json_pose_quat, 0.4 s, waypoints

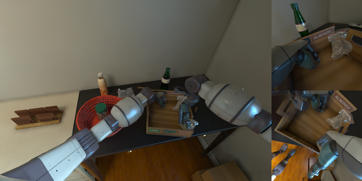R 580 -182 883, -74 -11 -66, 66 3 -75, 119, tips 21 -14 152, 30 130 154, 6 130 154. L 781 -60 774, -3 -37 -93, -99 11 -1, 0, tips 23 -60 150, 32 -69 155, 7 -51 147. Base. Head 12 44. Camera 135 18 1528, 71 15 -69, 21 -98 0
{"right": {"position": [0.580, -0.182, 0.883], "rotation": [0.257, -0.619, -0.670, 0.319], "gripper": 0.119, "thumb": [0.021, -0.014, 0.152], "index": [0.030, 0.130, 0.154], "middle": [0.006, 0.130, 0.154]}, "left": {"position": [0.781, -0.060, 0.774], "rotation": [0.138, 0.655, -0.732, 0.128], "gripper": 0.000, "thumb": [0.023, -0.060, 0.150], "index": [0.032, -0.069, 0.155], "middle": [0.007, -0.051, 0.147]}, "base": [0.000, 0.000, 0.000], "head": [0.211, 0.768]}

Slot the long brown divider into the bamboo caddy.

{"right": {"position": [0.575, -0.181, 0.895], "rotation": [0.271, -0.618, -0.655, 0.339], "gripper": 0.110, "index": [0.030, 0.129, 0.154], "middle": [0.005, 0.098, 0.154]}, "left": {"position": [0.780, -0.058, 0.747], "rotation": [0.145, 0.657, -0.729, 0.127], "thumb": [0.026, -0.086, 0.136], "index": [0.029, -0.044, 0.143], "middle": [0.007, -0.053, 0.149]}, "head": [0.208, 0.768]}
